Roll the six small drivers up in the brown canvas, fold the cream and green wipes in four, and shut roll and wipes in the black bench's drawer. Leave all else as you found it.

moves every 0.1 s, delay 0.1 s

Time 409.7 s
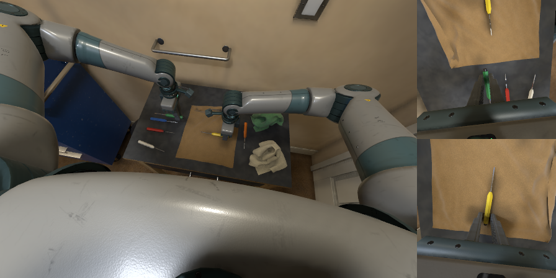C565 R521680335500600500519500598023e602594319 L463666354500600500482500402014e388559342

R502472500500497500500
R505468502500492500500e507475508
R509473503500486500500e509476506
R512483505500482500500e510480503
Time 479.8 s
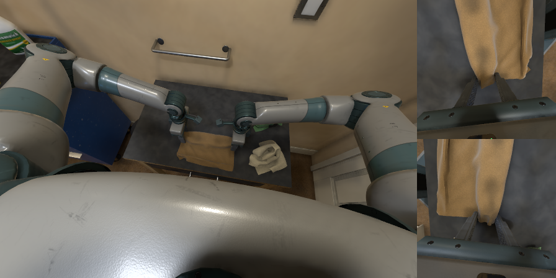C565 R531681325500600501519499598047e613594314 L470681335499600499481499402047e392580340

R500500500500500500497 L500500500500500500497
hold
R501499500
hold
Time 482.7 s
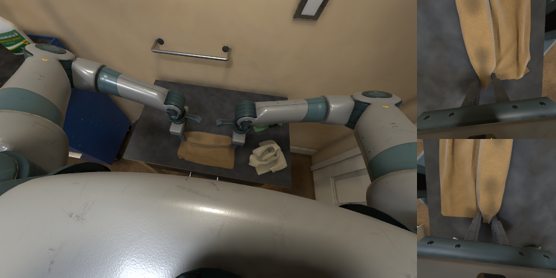C565 R531681325500600500518500598026e613594314 L470681335500600499482499402029e392580340

R500499499
L500500501501500500497
hold
R500500500500500500495 L500500500501500500495
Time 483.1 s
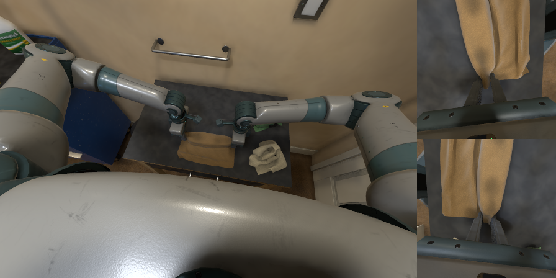C565 R531681325500600500518500598022e613594314 L470681335500600499482499402022e392580340

hold
R500500499500500500497 L500500500500500500497
hold
R501499499500500500495 L500500500500500501495
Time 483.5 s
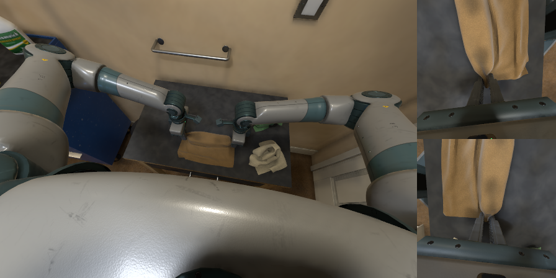C565 R531681325500600500518500598015e613594314 L470681335500600499482499402015e392580340

hold
R501500500500500500497
L500501500501500500500
R500499499501500500497 L500500500501500500497
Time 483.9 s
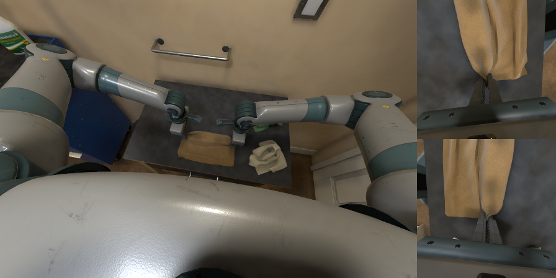C565 R531681325500600500518500598005e613594313 L470681335499600499482498402010e392580340

R500499499 L500500500501500500505
L500500500501500500507
hold
R500500499
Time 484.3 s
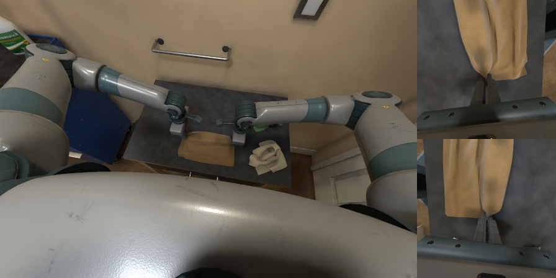C565 R531681325500600501518499598004e613594313 L470681335499600499482499402006e392580340

R500500499500500500509
R500500499500500500505 L500500500500501500505
hold
hold
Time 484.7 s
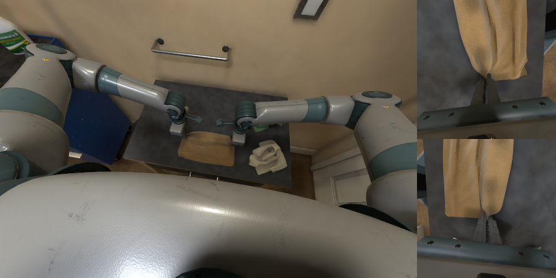C565 R531681325500600501518499598004e613595313 L470681335499600499481499402005e392580340

R500499499
hold
hold
hold
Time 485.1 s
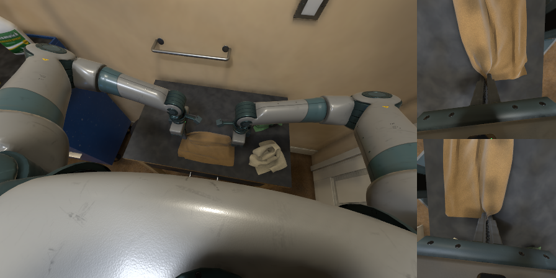C565 R531681325500600501518499598004e613594313 L470681335499600499481499402005e392580340

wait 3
R501498500 L500498500
R501495500 L501496500
R500492499 L501492500
R500489499499500500500 L501489499501499500500
R500488499 L500487499
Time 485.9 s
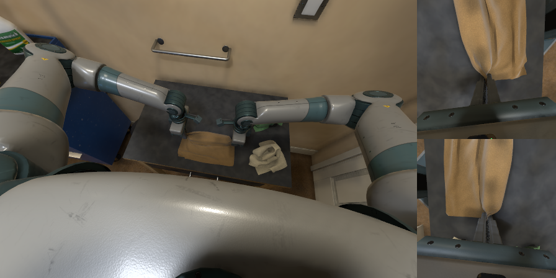C565 R531679325500600501518499598004e613593314 L470680335499600499481499402005e392579340

R500487499 L500487499
R500487499 L500487499
R499487500 L501487499
R499489500 L501489499500500499500
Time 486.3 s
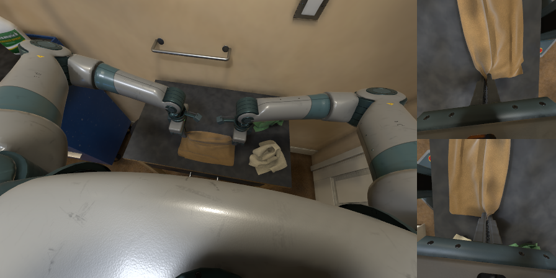C565 R531676325500600500518500598004e614592314 L470676335499600500482500402005e391578340

R500492499 L500491499
R500495499
hold
hold
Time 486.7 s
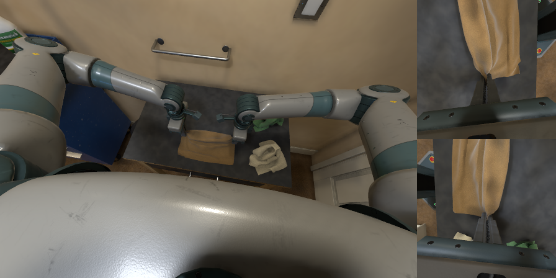C565 R531673325500600500518500598004e614590315 L470673335500600500482500402005e390576340

hold
L501499499501500500500
R500497499 L500497499
R500491499 L500492499
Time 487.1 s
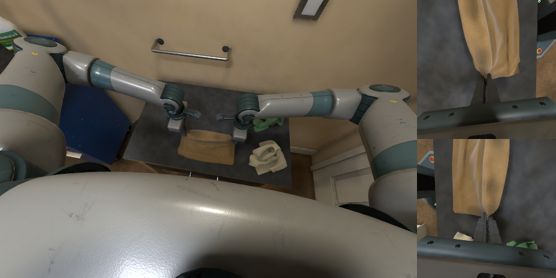C565 R531673325500600500518500598004e614590315 L470673335500600500482500402005e390576340

R499484499 L498484499
R497476499 L497476500
R496470499 L496469500500499501500
R495466499500499499500 L496466500
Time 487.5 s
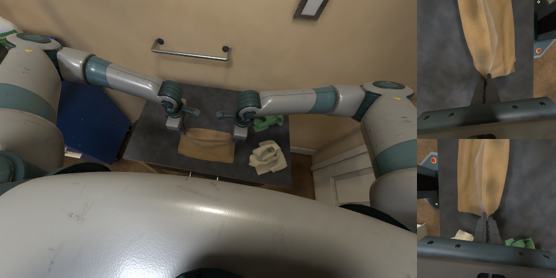C565 R530667325500600500518500598004e614588316 L469667335501600501482501402005e389574340

R495466500 L495466500
R491467501 L492467501e491476499
R487470503 L487469503
R480474505 L481474505500499500500
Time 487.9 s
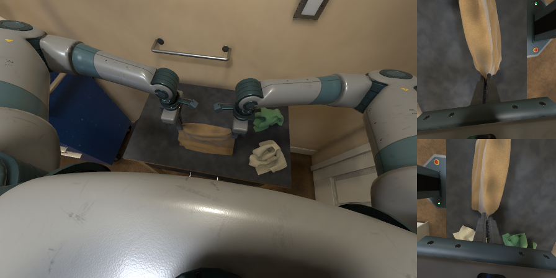C565 R528656326501600500518500598004e612582319 L467656336500600501482501402005e386567340

R475479508499499500500 L476479507
R472484509 L472483509
R470487510 L470486509
R470488510 L469488510
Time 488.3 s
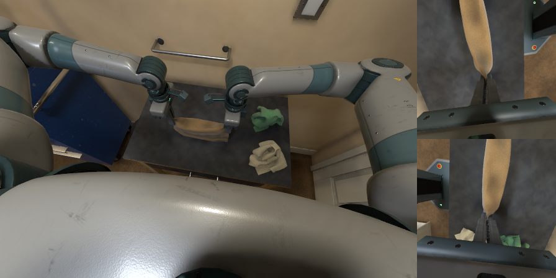C565 R518649329501600499517501599004e602578326 L458649339500600501483501401005e376559334

R470488511501500501500e471492514 L470489509
R470489511 L470489510
R469491511 L470489510
R469492511 L469491510500499501500
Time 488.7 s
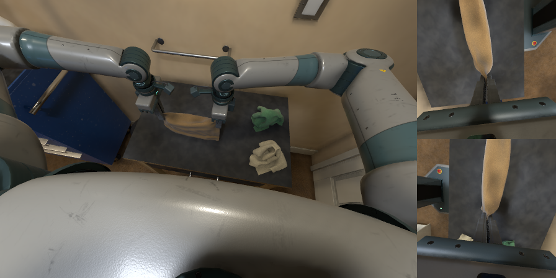C565 R508646333500600499517501599004e592575330 L447645342500600501483501401005e367556326

R469494511 L468493510
R469495511501499500500 L468496511e480493479
R469497511 L468497511e481493479
R469499512 L469499511
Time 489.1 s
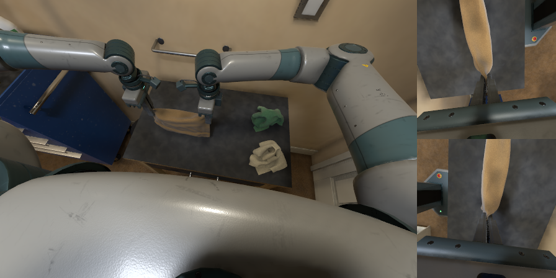C565 R498644336501600499516500599004e584575333 L438644346500600500484500401005e361554320

R469500512 L469500511
R469500512 L469500511
R469500511 L468499511
R468501511 L468499511
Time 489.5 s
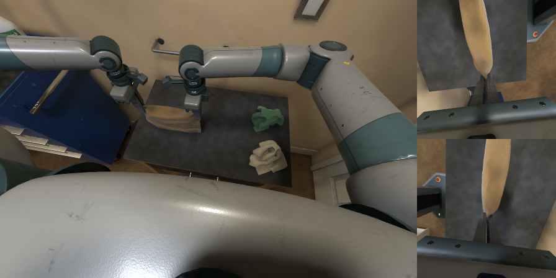C565 R486645341501600500516500599004e571575335 L426645350500600500484500401005e354553311

R470501511 L470500510
R476500509 L475500508
R483500506 L482500506500499500500
R491499503
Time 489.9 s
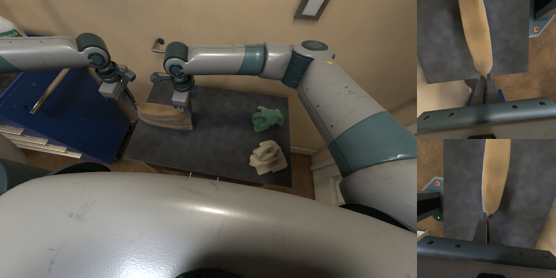C565 R478645344501600500516500599004e563575335 L417645353500600500484500401005e351553306

L497498501
hold
hold
hold
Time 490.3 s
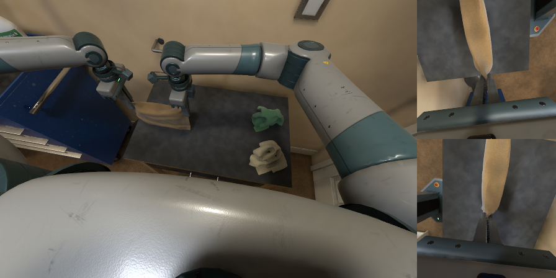C565 R476645345501600500516500599004e561575335 L415645354500600500485500401005e350553305

hold
hold
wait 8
R500501497498499501500 L500501497498500500500
R500504496495499501500 L500504495496500501500
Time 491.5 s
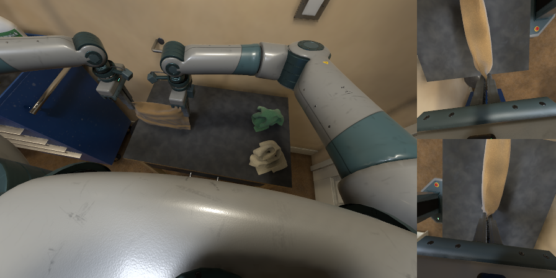C565 R476645345501600500516500599004e561575336 L415645354500600500485500401005e350553305

R500507493493500501500 L500507493493500501500
R500509491491500502500 L500509492491500502500
R500510490490500502500 L499511491490500502500
R500510490489499502500 L499511491489500502500
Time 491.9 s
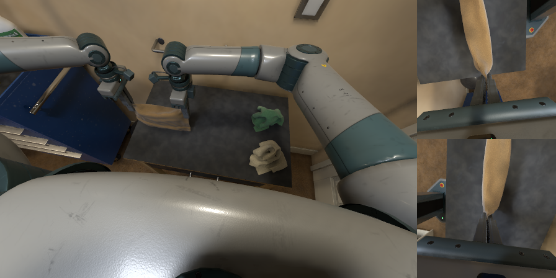C565 R476648344499600493515507599004e561578335 L415647353499600494485493401005e352554307

R499510490489500502500 L499511490489500502500e511501516
R499510489489500502500 L499511490489500502500
R499510489489500502500 L499510490489500502500
R500510489489500502500 L499510489489500502500
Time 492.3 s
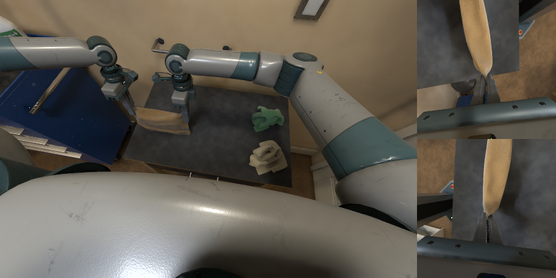C565 R476652340497598478515522597004e560583333 L415652349497598479485479403005e356555313

R499511488489500502500 L499510488489500501505
R499511488490500502500 L499511488490500501500
R499511488490500502500e494511496 L499511488490500502500
R499511488489500502500 L499510488489500502500
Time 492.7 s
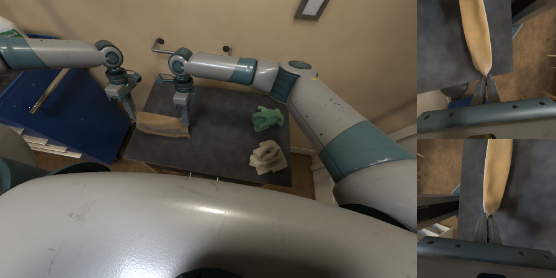C565 R475655337495594467514533593004e559587332 L414655346495595468486468406005e359557316

R500510488489500502500 L500510489489501502500
R500510488489500502500 L499510488489500502500
R499510488489500502500 L499510488489500502500
R499510488489500502500 L499510488489500502500
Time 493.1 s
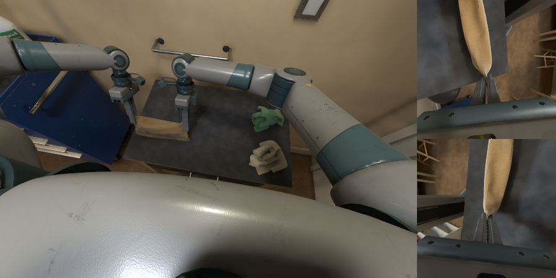C565 R475659333493589456513545588004e558591330 L414659343493590456486456411005e363560320

R499511487489500502500 L499510488489500502500
R499510487490500502500 L499510488489500502500
R499510487490500502500 L499509487490500502500
R499509487489500502500 L499510487490500502500
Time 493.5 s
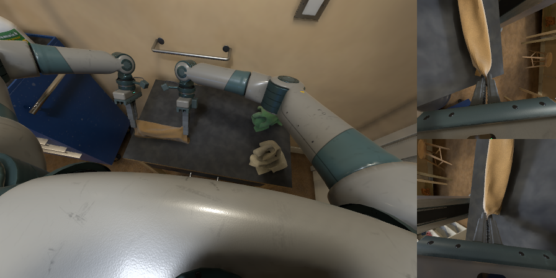C565 R474663329491583444512556582004e555596328 L413663339491583445487444418005e367563324

R499510487489500501500 L499509487489500502500
R499510487489500501500 L499510487489500502500
R499510488490500501500 L498510488489500502500
R499510487489500502500 L498510488489500502500e517513511
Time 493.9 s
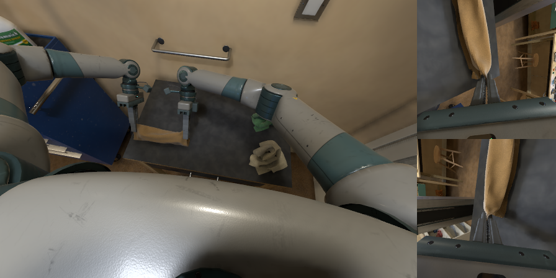C565 R473667325490574433511568573004e550602324 L412667334490574434489433427005e372569328

R500510487489500502500 L498509487489500502500
R499510485489500502500 L499510485490501502500
R499513482490500501500 L498513481490501502500
R498515478492500501500 L498515479491500501500
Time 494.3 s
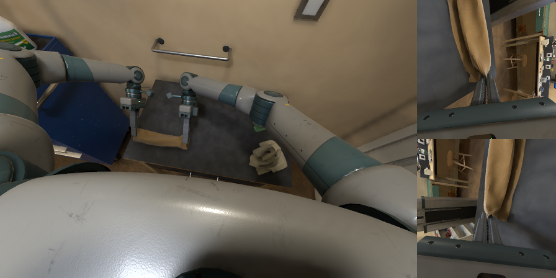C565 R473671321489565425510576564004e547605322 L411671331488566426490425435005e376573330

R498514479493499501500 L497514480493500501500
R498510483495500501500 L498510484495500501500
R499506490 L499506490
hold
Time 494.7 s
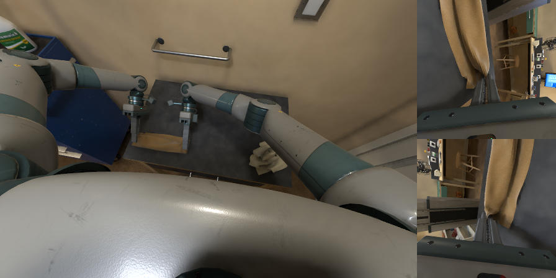C565 R472675315488558419509582557004e543610318 L411676325487559420491419442005e378578331

hold
hold
hold
hold
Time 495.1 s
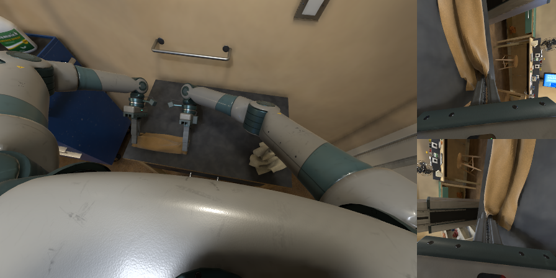C565 R472676314488557419509582556004e543611318 L410677324487558419491418443005e379579331

hold
hold
hold
hold
hold
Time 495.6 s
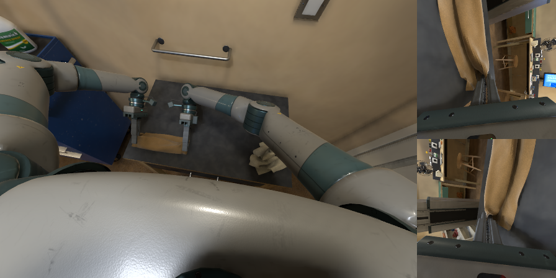C565 R472676314488557419509582557004e543611318 L410677324487558419491418443005e379579331

hold
hold
hold
hold
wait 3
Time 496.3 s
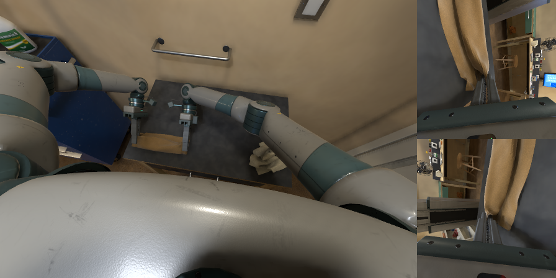C565 R472676314488557419509582557004e543611318 L410677324487558419491418443005e379579331

hold
hold
hold
hold
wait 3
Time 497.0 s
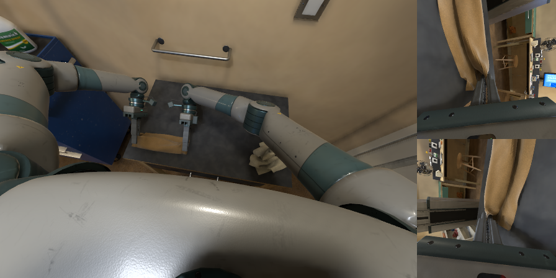C565 R472676314488557419509582557004e543611318 L410677324487558419491418443005e379579331

hold
hold
hold
hold
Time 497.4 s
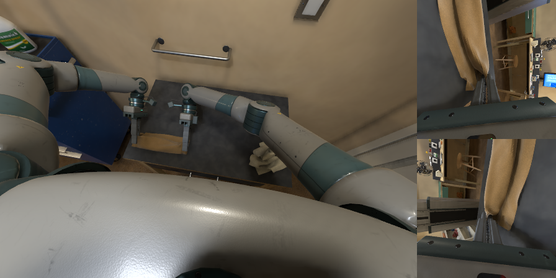C565 R472676314488557419509582557004e543611318 L410677324487558419491418443005e379579331

hold
R501497497500500500514 L501497498500500500514
R501495496500500500518 L500495497500500500517
R501494495 L500494496
R501494495 L499495496
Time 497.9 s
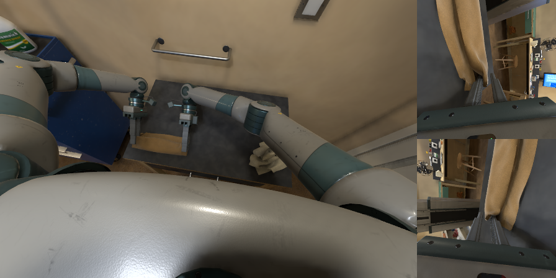C565 R472675314488557419509582557022e544611318 L410676323487558419491418443022e378579330

R505495495e505497503 L495495497
R509496496 L491496499
R513497497 L488497500
R514498497500500500503 L488498501500500500503
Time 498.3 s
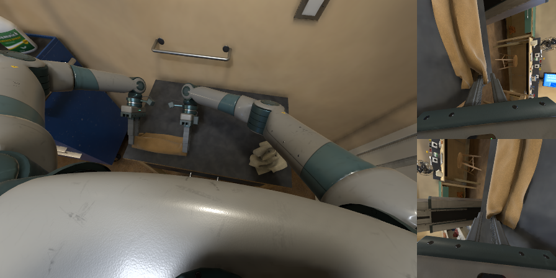C565 R473675313488557419509582557022e547611319 L408675323487558419491418443022e377578330

R514498497 L487498501
R514496497 L488496502
R514489499503500500500 L492490503503500500500
R513479503506500500504 L497481506506500499504
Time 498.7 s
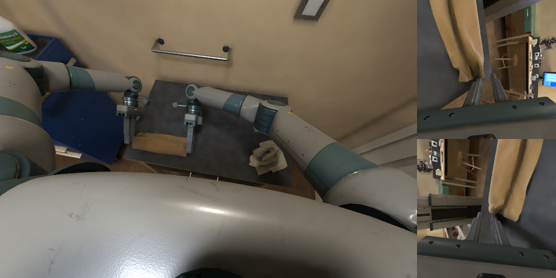C565 R478674312488558419509582557025e552611319 L404674324487558419491418443025e375577328

R516467508511500499500 L501470509510500499500e482473492
R520459510515500498500 L504462511513500498500e478468488
R528462507518500497500 L508461514515499497500e477467486
R535469503519500497504 L512464516516499495504e479471485
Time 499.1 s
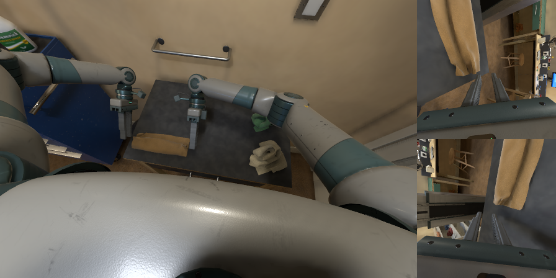C565 R485662315489571430510571570029e567604324 L404663328489569428489428432029e366567323

R541479499519500497500 L517470517516498494500
R544484498519500497500 L520474518515498493500
R546487497520499497500 L522478519515498493500
R546487496520499497503e548476497 L523479519515498493503
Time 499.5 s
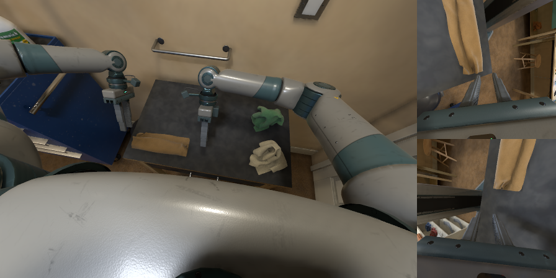C565 R499656315492585449513552584033e585596325 L410654334496582442486442419033e360559319

R546487496520500497500 L523480519516497493500
R545487496520500497500 L523479519516497493500
R545487497520500497500 L523479519516497493500
R545487497520500497503 L523478520516498493503
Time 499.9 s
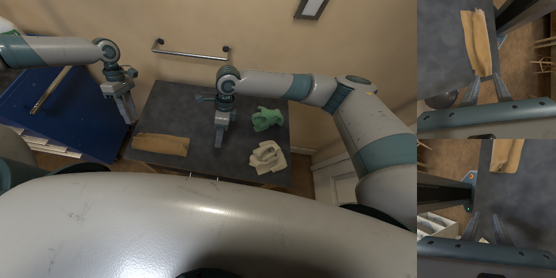C565 R514652315495596471514529595036e601589322 L417647341504591459485460410036e357555315

R546486497520500497500 L523479520516498493500
R544486497519500496500 L522479520515498493500
R538488498516500497500 L519482515513498494500
R528491498512500497500 L514485512510498495500
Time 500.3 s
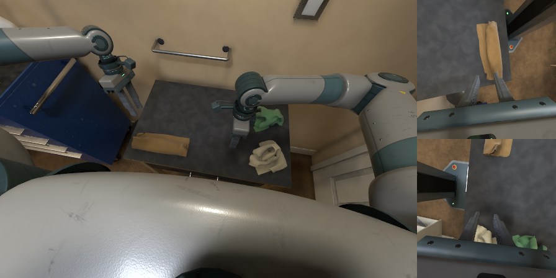C565 R528648314498600494515507599039e614583318 L424641348512596475484477404039e354553311

R517494498 L508491506506499497500
R508497499503500499500 L504495503
hold
hold
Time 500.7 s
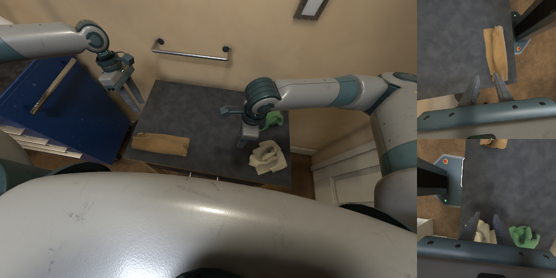C565 R532646314500600500515500599039e617582317 L426639350514597481485483403039e353552310

hold
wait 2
L501499499 B499500500
R501499499 B490500500
B476500500
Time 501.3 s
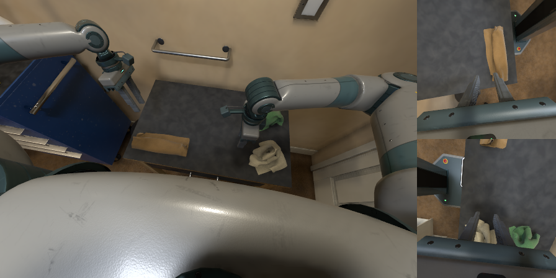C565 R532646314500600499515501599039e617582316 L426639350514597481485483403039e353552310

B462500500
B454500500
B454500501
B463500501
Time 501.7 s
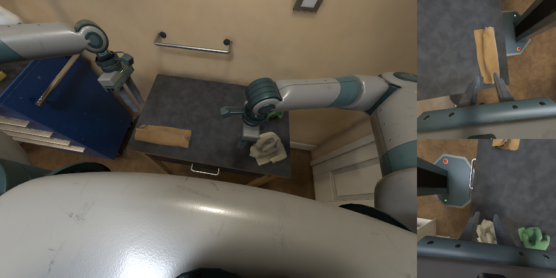C565 R532646313500600500515500599039e617582315 L426638349514597481485483403039e352552307

B479500500
hold
hold
hold
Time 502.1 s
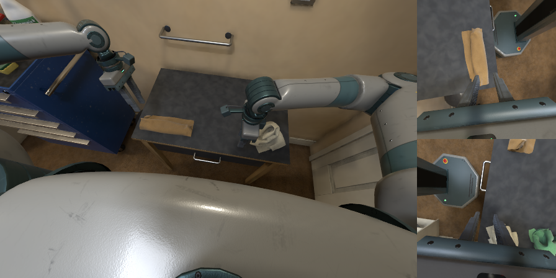C565 R533646315500600500515500599039e617582318 L427639351514597481485483403039e354553312

hold
hold
hold
hold
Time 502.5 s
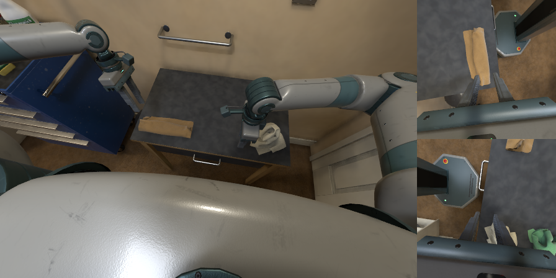C565 R532646314500600500515500599039e617582317 L426639350514597481485483403039e353552310

hold
hold
hold
hold
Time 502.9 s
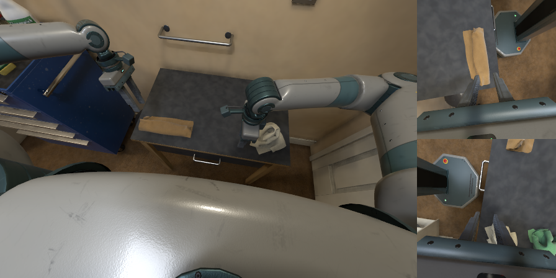C565 R532646314500600499515501599039e617582316 L427639350514597480485483403039e353552310

R503500498500504500500 L504499498
R506501499500509500500 L509500498501499500500
R511502500500515500500 L514501498
R513502500500519500500 L518501497501499500500
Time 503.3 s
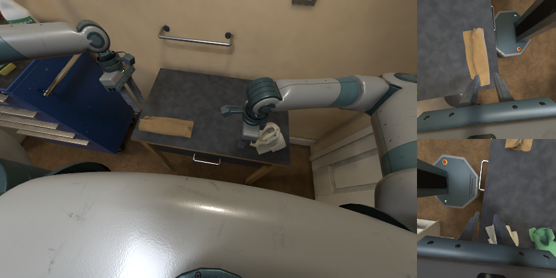C565 R534647314500600499521501598039e619582315 L428639350515597481485483403039e354553311

R515502499500521500500 L520501496502499500500
R515502498500522500500 L521501496502498500500
R515502498500523500500 L521501496
R515502499500523500500 L521501496501498500500
